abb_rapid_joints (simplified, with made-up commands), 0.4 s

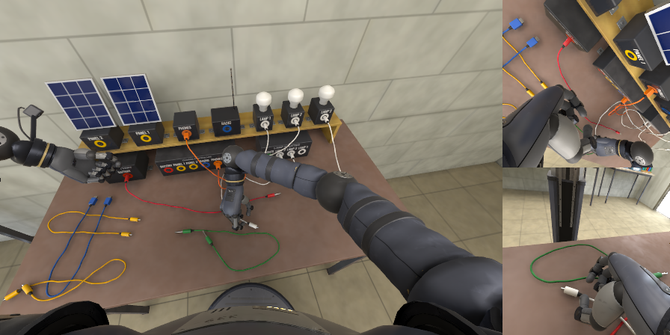R joints 56 -2 -83 56 94 -103 -85, 378 16 29, -19 -38 -91, -89 45 0, 12, tips 17 28 106, 18 65 108, 7 44 74, -10 40 66, -21 39 60. L joints 4 61 10 98 98 -88 98, 466 368 231, 16 -95 -26, -19 -28 94, 7, tips 18 -32 106, 18 -63 108, 6 -44 74, -10 -40 66, -22 -39 59. Torso joints 773. Base. Head 0 53. Camera 124 0 656, 61 0 -80, 0 -100 0
T_ROB_R: MoveAbsJ [56.5,-1.6,-82.8,56.3,93.9,-102.8,-85.0], v10, fine, tool0;
T_ROB_R: g_MoveTo 11.7;
T_ROB_R: Set_thumb [17.5,27.9,105.9];
T_ROB_R: Set_index [17.8,65.4,107.7];
T_ROB_R: Set_middle [6.7,43.7,73.9];
T_ROB_R: Set_ring [-9.8,40.0,66.0];
T_ROB_R: Set_little [-21.1,38.8,59.5];
T_ROB_L: MoveAbsJ [3.6,61.1,10.1,97.8,97.7,-87.8,98.3], v10, fine, tool0;
T_ROB_L: g_MoveTo 6.6;
T_ROB_L: Set_thumb [17.5,-31.7,106.5];
T_ROB_L: Set_index [17.7,-62.8,108.2];
T_ROB_L: Set_middle [6.1,-43.7,74.1];
T_ROB_L: Set_ring [-9.9,-40.3,65.8];
T_ROB_L: Set_little [-21.6,-39.2,59.5];
Set_torso [772.9];
Set_base [0.0,0.0,0.0];
Set_head [0.0,52.7];

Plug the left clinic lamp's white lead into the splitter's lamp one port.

T_ROB_R: MoveAbsJ [54.3,0.0,-84.2,56.9,91.7,-101.2,-88.2], v80, fine, tool0;
T_ROB_R: Set_thumb [17.4,27.9,105.9];
T_ROB_R: Set_index [17.8,65.5,107.7];
T_ROB_R: Set_middle [6.6,43.7,73.3];
T_ROB_R: Set_ring [-9.8,39.9,66.0];
T_ROB_R: Set_little [-20.7,38.6,59.8];
T_ROB_L: MoveAbsJ [3.6,61.1,10.1,97.7,97.8,-87.8,98.2], v10, fine, tool0;
T_ROB_L: Set_thumb [17.4,-31.8,106.5];
T_ROB_L: Set_index [17.2,-62.5,108.1];
T_ROB_L: Set_middle [5.7,-43.2,74.0];
T_ROB_L: Set_ring [-9.9,-40.4,65.5];
T_ROB_L: Set_little [-21.8,-39.2,59.2];
